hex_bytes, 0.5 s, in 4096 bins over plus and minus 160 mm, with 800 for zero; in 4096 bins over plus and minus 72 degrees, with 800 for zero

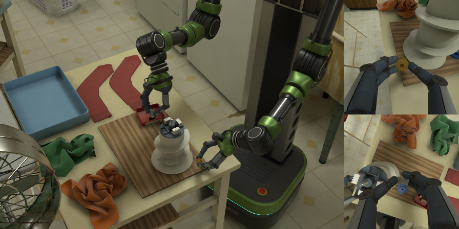R -75 1090 1149, -26 93 -26, -83 -7 56, 13, tips 0 -16 145, 12 9 144, -12 19 147. L 101 1244 1045, -75 64 -17, -22 0 98, 18, tips 0 20 145, 12 -16 147, -12 -13 146. Base. Camera 1309, 0 70 72, 100 0 0

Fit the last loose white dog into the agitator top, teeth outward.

8885738C27AC7F4895FFF8008008008008008008008008007FE7FC800800800800FAF800800800800800800800800800800800800
